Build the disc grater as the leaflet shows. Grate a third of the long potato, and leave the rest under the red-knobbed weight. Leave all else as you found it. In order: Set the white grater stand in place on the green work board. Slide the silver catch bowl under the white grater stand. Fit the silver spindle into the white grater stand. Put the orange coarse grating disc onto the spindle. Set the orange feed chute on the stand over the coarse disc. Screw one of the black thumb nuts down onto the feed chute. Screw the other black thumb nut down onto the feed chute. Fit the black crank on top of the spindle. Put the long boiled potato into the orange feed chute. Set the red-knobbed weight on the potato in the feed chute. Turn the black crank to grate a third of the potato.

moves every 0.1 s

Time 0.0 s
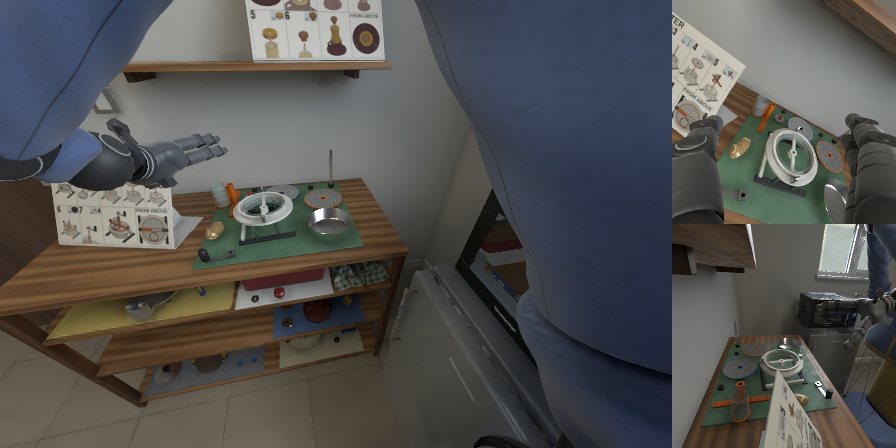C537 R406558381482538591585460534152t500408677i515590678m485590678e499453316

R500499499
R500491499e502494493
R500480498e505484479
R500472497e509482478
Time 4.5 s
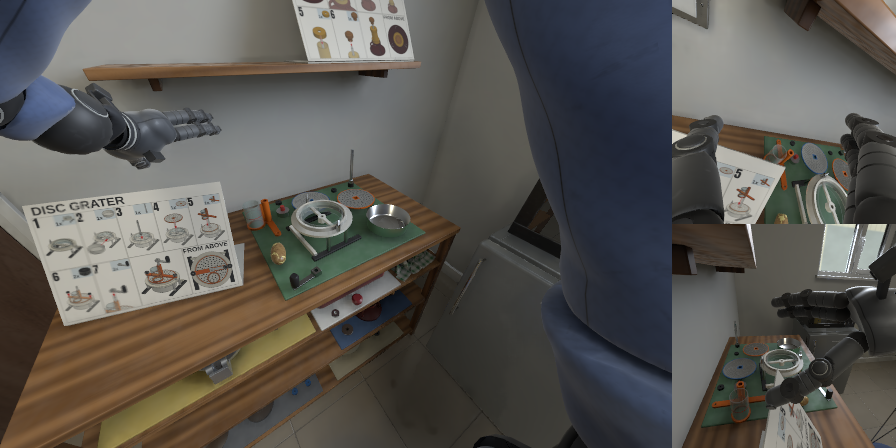C537 R406545381482538591585460534152t500408677i515590678m485590678e504444307

hold
hold
R508502502498500499500t500508500i500492500m500492500
R518505505494500499500t500512500i500488500m500488500
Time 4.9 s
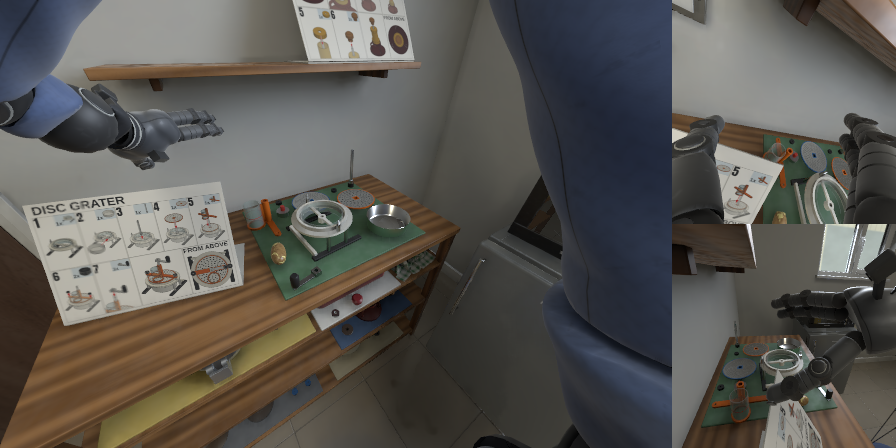C537 R408546382483541590585460535150t500413677i515586679m485586679e507444308

R525507508490500499500t500511500i500489500m500489500
R528509510488500498500t500509499i500490499m500490499
R528510510485500497500t500507499i500489499m500489499
R527510509483500497500t500506500i500489500m500489500e545506527
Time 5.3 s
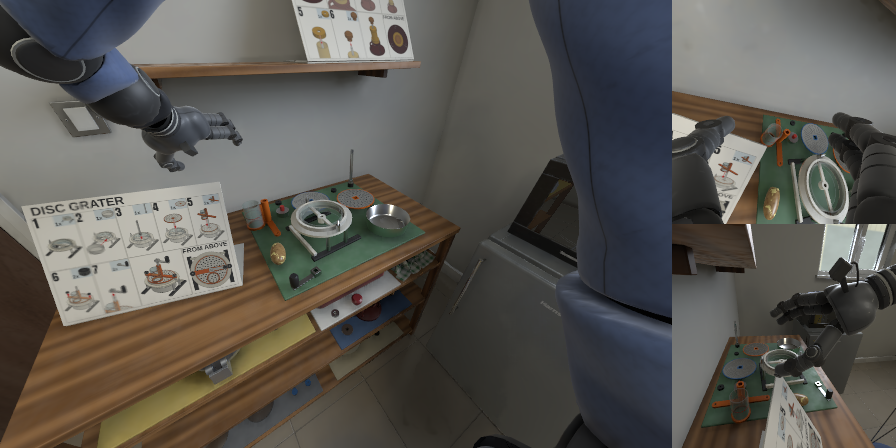C537 R419551386484556582584464541126t500424677i515573678m485573678e523445319

R527511509483500497500t500506500i500488500m500488500e542508525
R526513509484500497500t500507500i500488500m500488500
R525514509485500497500t500508500i500488500m500488500
R525515509485500497500t500508500i500488500m500488500
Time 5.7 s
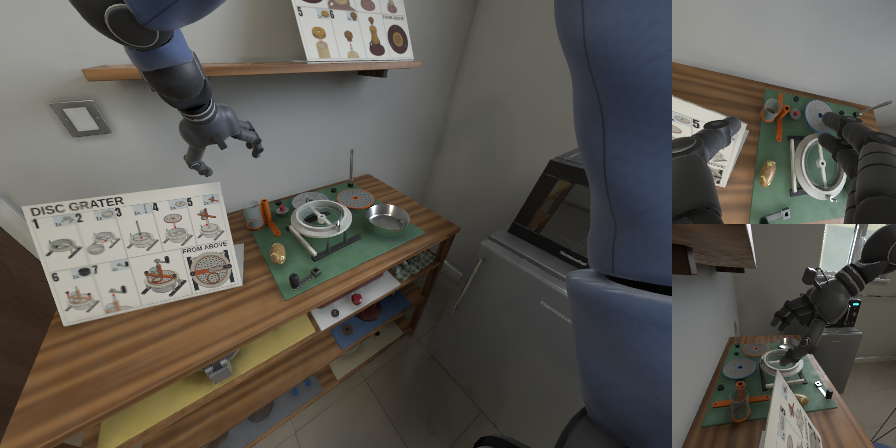C537 R432559390487576564582472550101t500433677i515557678m485557678e540449329

R524515508487500497500t500509500i500488500m500488500
R524516508488501498500t500509500i500488500m500488500
R524516508489501498500t500509500i500488500m500488500
R524517508489500498500t500509500i500488500m500488500e521514515
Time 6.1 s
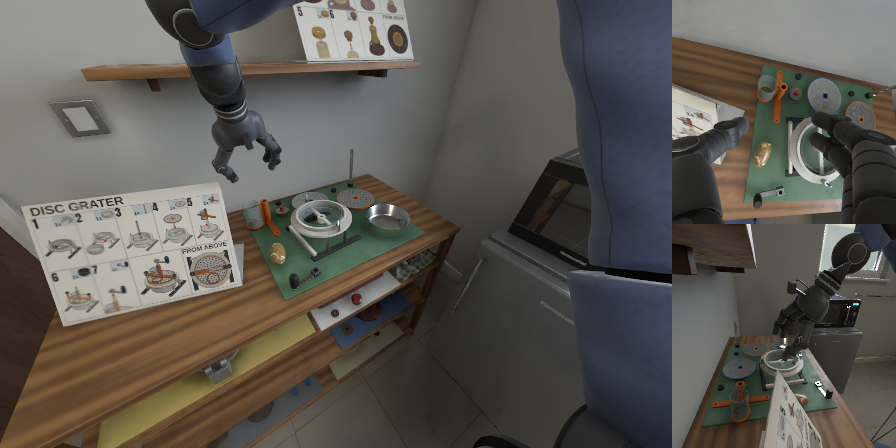C537 R443567394490587549582479554077t500443677i515543678m485543678e552455337

R524518508490500498500t500509500i500490500m500490500
R524517508491500498500t500511500i500495500m500495500
R523518508491500498500t500512500i500496500m500496500
R523518508492500498500t500512500i500498500m500498500
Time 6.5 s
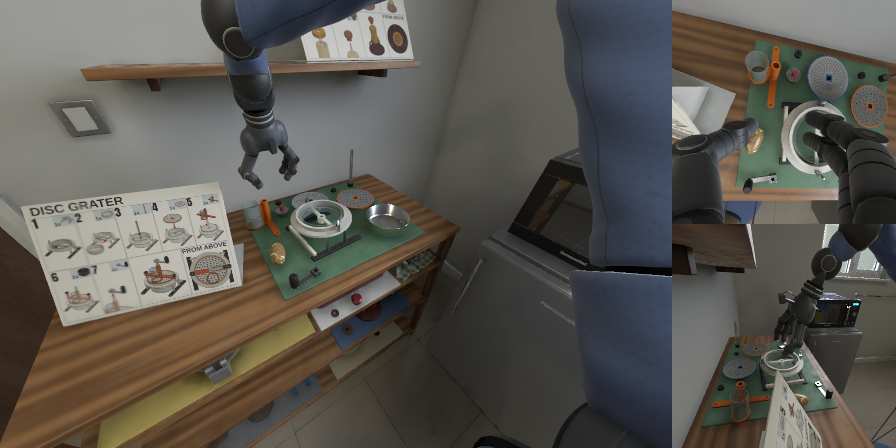C537 R454575397492593535581485557057t500456677i515536678m485536678e561461343

R523519507492500498500t500502500i500497500m500497500
R523519507492501498500t500508498i500492498m500492498
R523519507493501498500t500502500i500499500m500499500
R523519508493500498500t500511498i500494499m500494499e513513510
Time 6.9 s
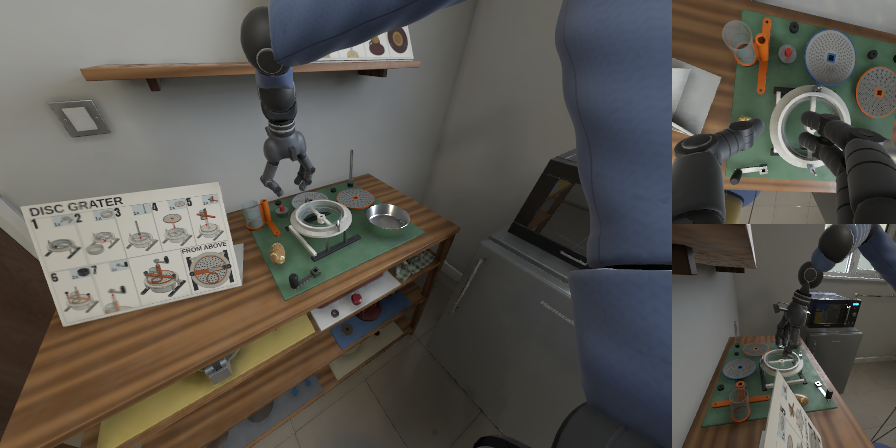C537 R465585401495597524581490558045t500463676i515531677m485531677e568468348

R522519508493500499500t500501501i500504501m500504501e512513509
R522519507493500499500
R523520507493500498500
R522520507494500498500
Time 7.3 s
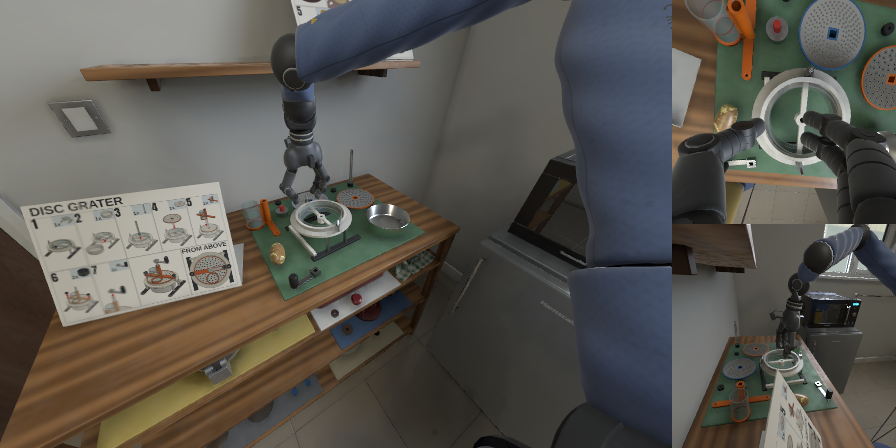C537 R474593404497599515581494558047t500464677i515534678m485534678e574473352

R522520508494500498500
R522520507493500498500
R518516506492500499500
R513512504493501499500
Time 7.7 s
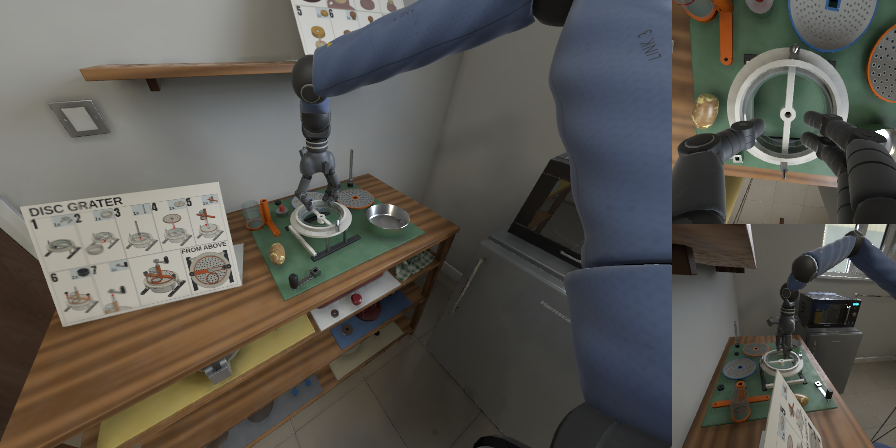C537 R484602407499600502581500559047t500464677i515534678m485534678e578480355

R507506502496500499500
R501501500499500499500
hold
hold
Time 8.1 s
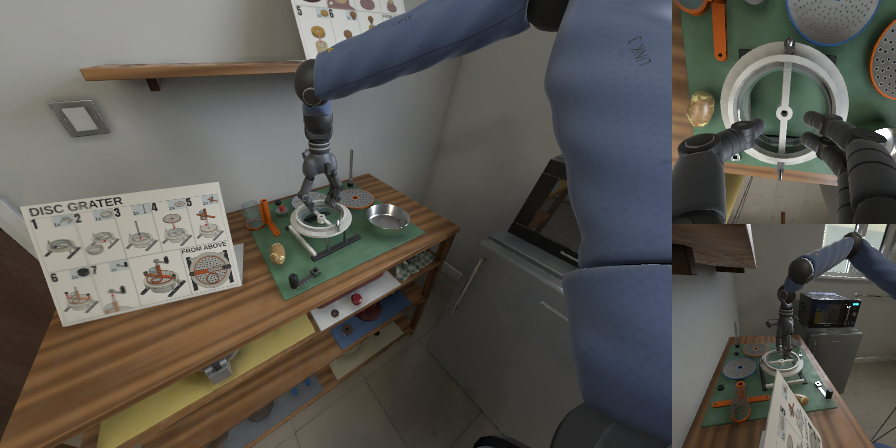C537 R486604408500600500581500558047t500464677i515534678m485534678e578481357

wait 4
R499498499
hold
R499499499
hold
R498504499
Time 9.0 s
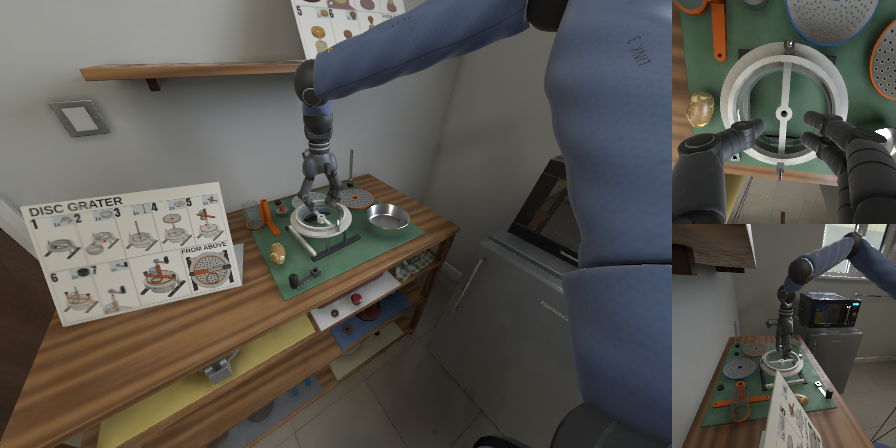C537 R485604408500600500581500558047t500464677i515534678m485534678e577481357

R496513500
R495520501
R496522501
R498520500t500503500i500498500m500498500e495511508
